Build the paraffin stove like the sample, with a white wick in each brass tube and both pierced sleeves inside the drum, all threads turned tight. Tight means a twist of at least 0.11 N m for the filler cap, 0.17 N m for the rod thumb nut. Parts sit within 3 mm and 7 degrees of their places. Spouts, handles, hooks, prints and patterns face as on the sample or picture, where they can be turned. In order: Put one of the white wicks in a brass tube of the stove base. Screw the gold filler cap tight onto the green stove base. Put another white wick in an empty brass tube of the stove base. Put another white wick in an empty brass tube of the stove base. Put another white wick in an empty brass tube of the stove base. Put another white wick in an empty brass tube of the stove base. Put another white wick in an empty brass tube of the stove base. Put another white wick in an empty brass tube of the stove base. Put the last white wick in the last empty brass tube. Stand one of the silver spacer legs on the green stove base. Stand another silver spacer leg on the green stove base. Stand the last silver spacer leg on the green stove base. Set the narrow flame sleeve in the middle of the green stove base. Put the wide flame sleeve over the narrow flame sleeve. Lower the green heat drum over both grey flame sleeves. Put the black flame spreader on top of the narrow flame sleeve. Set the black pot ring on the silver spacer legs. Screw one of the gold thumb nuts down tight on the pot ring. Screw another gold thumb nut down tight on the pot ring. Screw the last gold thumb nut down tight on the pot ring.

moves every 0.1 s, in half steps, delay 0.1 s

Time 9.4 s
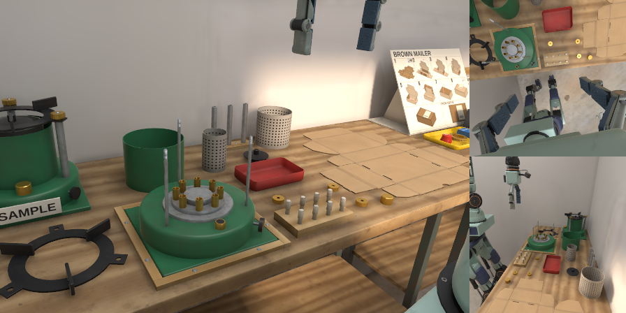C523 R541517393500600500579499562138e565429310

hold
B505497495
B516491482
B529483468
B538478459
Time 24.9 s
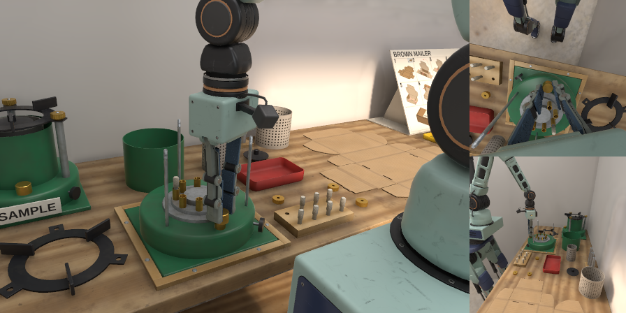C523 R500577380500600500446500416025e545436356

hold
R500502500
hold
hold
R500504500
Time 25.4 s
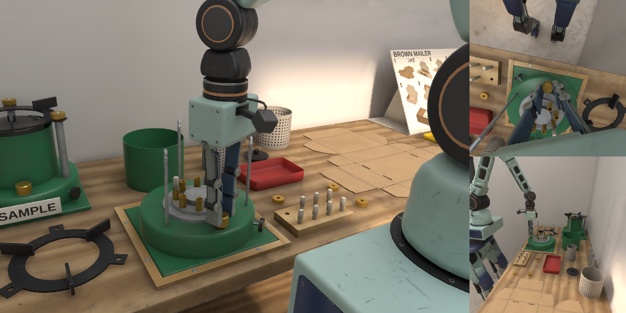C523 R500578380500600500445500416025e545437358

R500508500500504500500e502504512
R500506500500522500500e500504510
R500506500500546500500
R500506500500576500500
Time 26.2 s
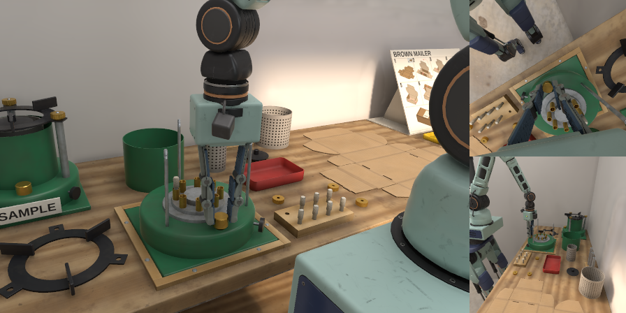C523 R500579380500600500401500485025e543436356

R501504502502610499500
R501504502502610499500
R500504503502612499500
R500504503500612500500
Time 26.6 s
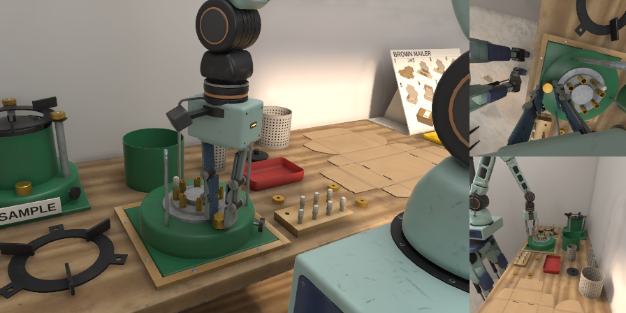C523 R500579380500600500422500562025e539436352

R500504503500610500500
R500504503502610499500
R500504503502610499500
R501504504500610500500
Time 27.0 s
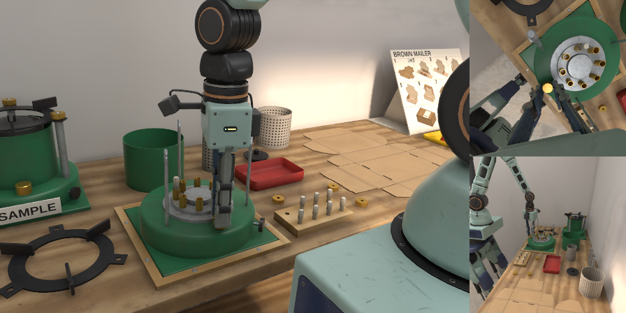C523 R500579380500600500492500600025e536436349

R501504504500610500500
R500502503502612499500
R500502503502612499500
R500502503503610500500
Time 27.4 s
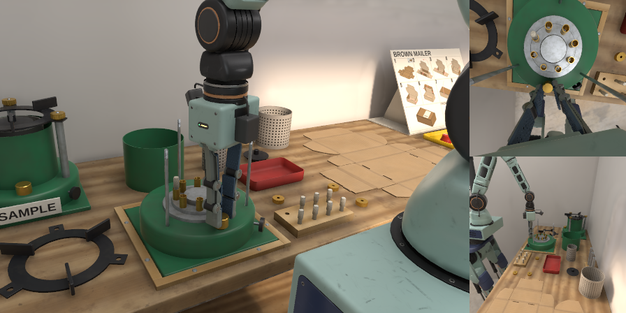C523 R500580380500600499567500574025e533436346

R500502503503610500500
R501502504503610500500
R499502506502612499500e477506475
R501502504502610499500
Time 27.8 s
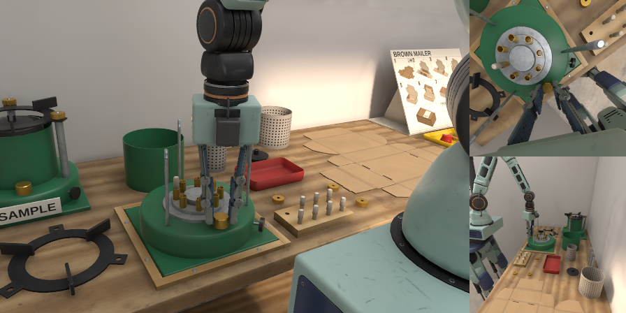C523 R500580380500600499600500501025e530436342

R501502504503610500500
R501502504503610500500
R499502506503610500500
R499500506503610500500
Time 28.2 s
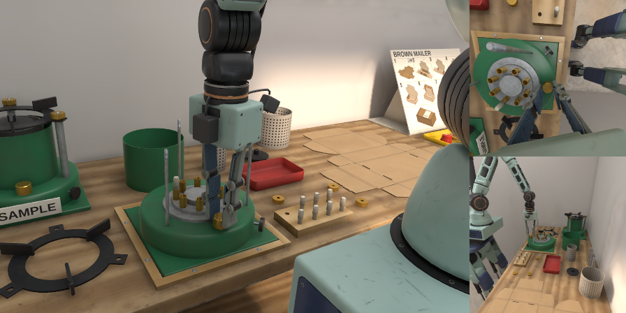C523 R500580380500600499568500427025e526437337

R499500506503610500500
R501500504503610500500
R501500504503610500500
R501500504501610502500e465516467
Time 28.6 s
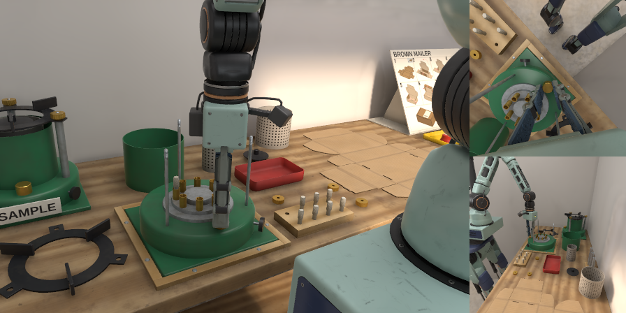C523 R500580380500600500494500400025e521439332

R501500504501608502500
R499500506502586499500e465520464
R499498506502558499510
R499500506502512499500
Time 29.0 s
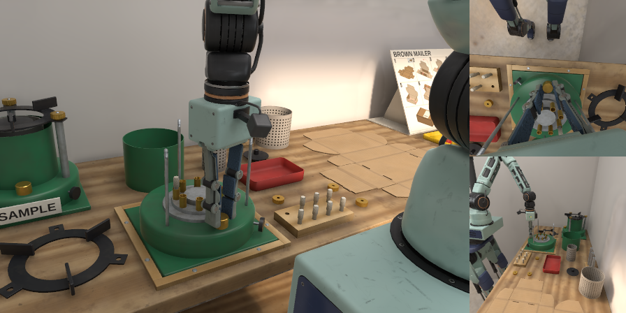C523 R500580380500600499431499428025e514443325

R501500502502466499500
R500500500502426499500
R502500499500402500500
R500500500500394500500
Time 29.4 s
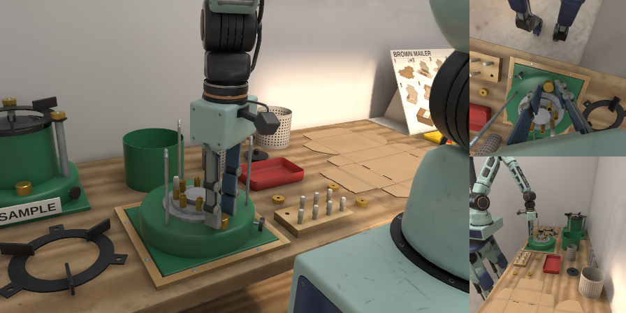C523 R500580380500600500459500409035e515442326

R500500500499392498500
R500500497499392498500
R500500500500394500500
R500498500500392500500
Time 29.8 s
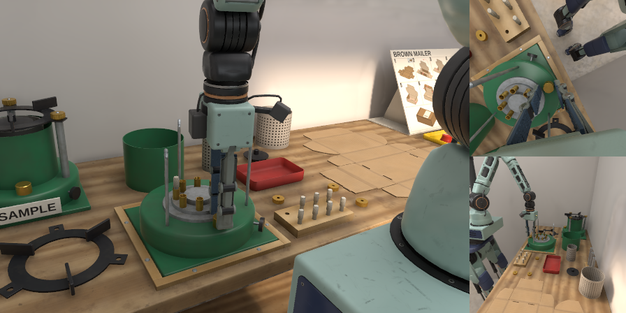C523 R500580380500600500538500407035e521439333

R500498500499392498500
R500500500499392498500
R500500500499390498500
R500500500497392500500e514496517
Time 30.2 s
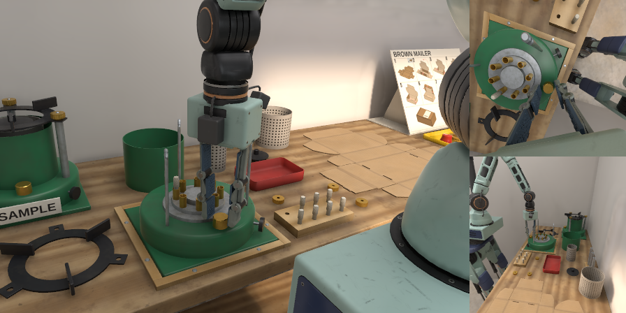C523 R500580380500600500594500465035e526437338

R499500498498392501500
R499502498500392500500
R502500499500392500500
R500500500499392498500
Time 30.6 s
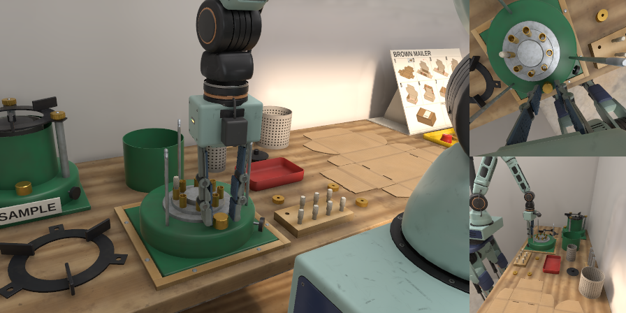C523 R500580380500600500589500545035e530436342

R500500500499392498500
R500502500500392500500
R500500500498392501500
R502500499499392498500
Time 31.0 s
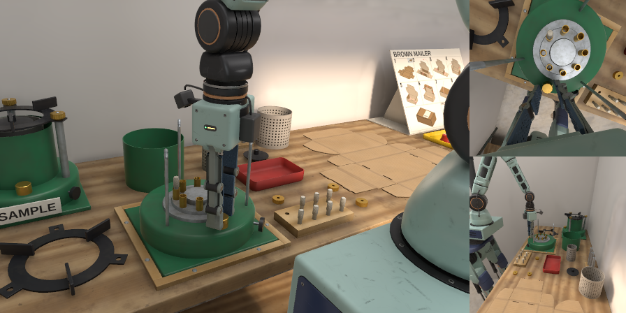C523 R500580380500600500529500596035e533436346

R500500500500392500500
R499500498498392501500
R502500499500392500500
R500502500500392500500e507500512
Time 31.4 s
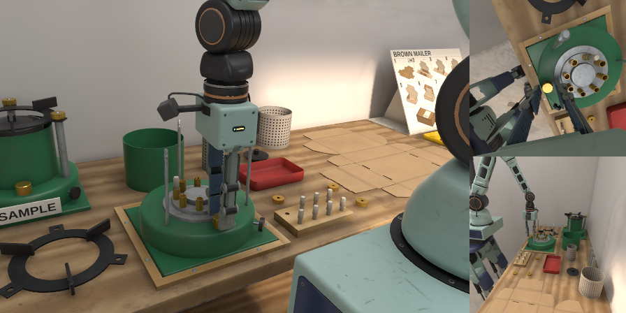C523 R500580380500600500449500586035e537436350

R499502498499392498500
R499500498499392498500
R500500500498392501500
R500500500498392501500
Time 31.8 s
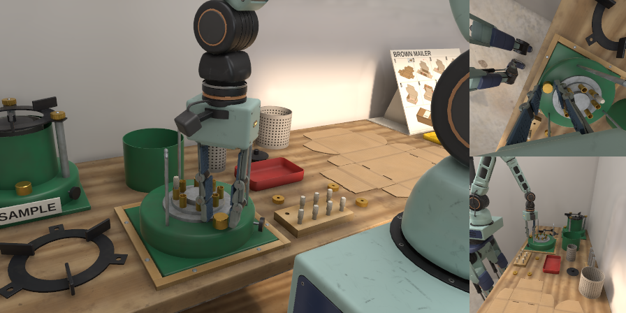C523 R500580380500600500402500522035e539436353

R502500499500392500500
R500500500500392500500
R500500500498394501477
R500502500498416501500
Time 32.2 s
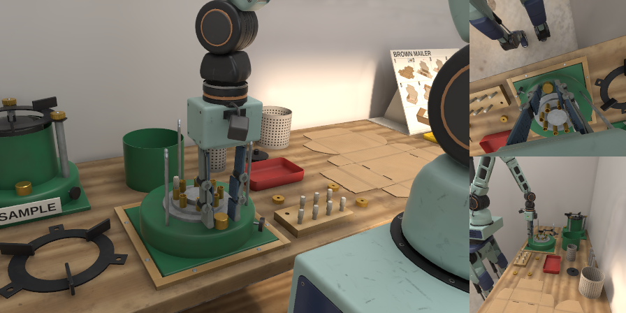C523 R500580380500600500418500443035e543437357

R502502499500440500500
R500500497500468500500e511504514
hold
hold
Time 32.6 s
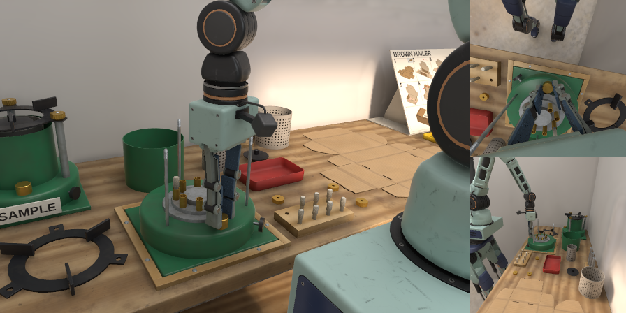C523 R500580381500600501445500417025e546437361

hold
hold
hold
R500500500500522500500
R500500500500548500500
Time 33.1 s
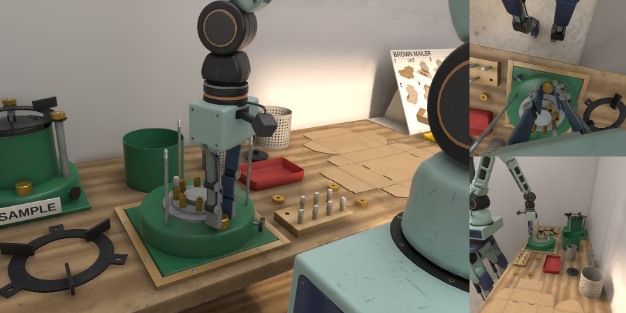C523 R500580381500600501443500418025e546438361

R500500500500576500500
R500500500500598500500
R500500500500606500500
R500500500500606500500
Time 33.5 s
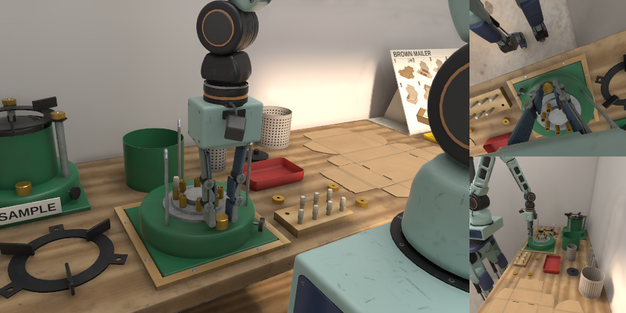C523 R500580380500600500406500466025e544437358

R500500500500606500500
R500500500502608499500
R501500502502606499500
R501500502500606500500
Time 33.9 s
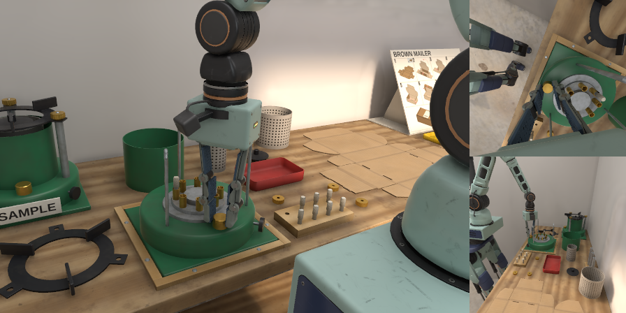C523 R500580380500600500410500544025e540436354

R501500502500608500500
R501500502502606499500
R501498502502606499500
R501498502500608500500
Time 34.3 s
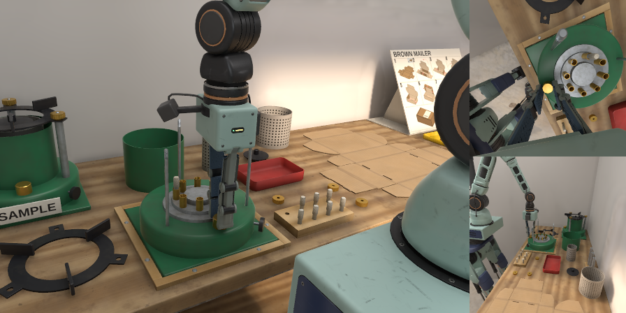C523 R500580380500600500470500595025e537436351

R501498502500606500500
R501498502502606499500
R501498502502608499500
R501498502502608499500e481502477
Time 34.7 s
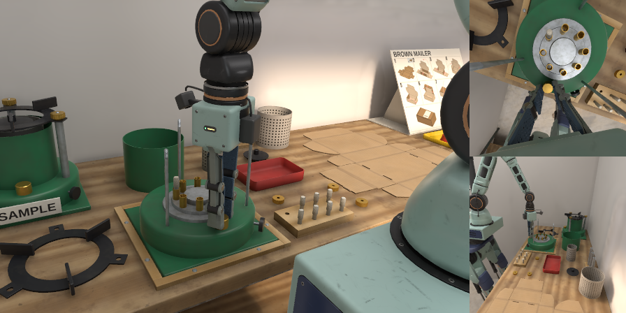C523 R500580380500600500548500587025e534436347

R500498503500608500500
R500498503502606499500
R500498503503606500500
R501498502503608500500
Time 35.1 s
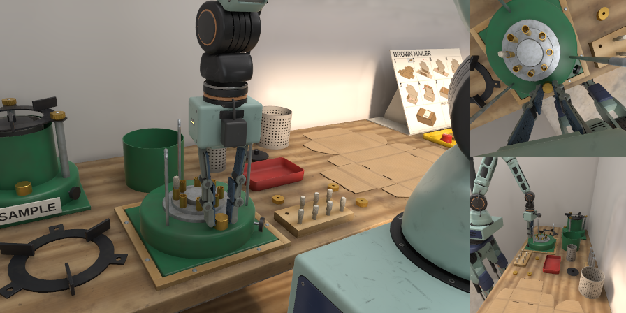C523 R500580380500600499597500525025e530437343

R501498502502608499500
R500498503500606500500
R500496503501606502500
R500496503503606500500
